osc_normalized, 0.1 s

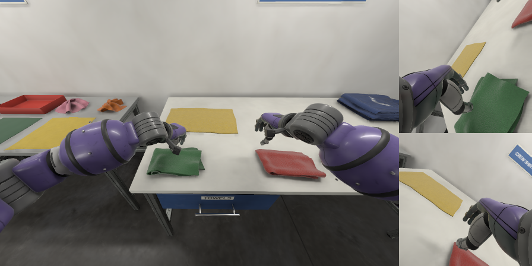R 565 -234 952, 25 0 -97, 97 0 25, 46, tips 15 17 124, 21 78 125, 4 77 125, -13 77 122. L 565 91 896, 17 13 -98, -89 45 -10, 32, tips 15 -24 124, 21 -70 125, 4 -70 126, -13 -71 122. Base. Head 0 40. Camera 182 0 1287, 76 0 -65, 0 -100 0

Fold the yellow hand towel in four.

[0.036, 0.030, -0.004, 0.001, 0.022, 0.000, 0.04, 0.000, 0.000, 0.000, 0.000, 0.000, 0.000, 0.000, 0.000, 0.000, 0.000, 0.000, 0.000, 0.035, 0.051, 0.031, -0.031, 0.007, 0.068, 0.26, 0.000, 0.009, 0.000, 0.000, -0.012, 0.000, 0.000, -0.006, 0.000, 0.000, 0.000, 0.000, 0.000, 0.000, 0.000, 0.000, 0.000]
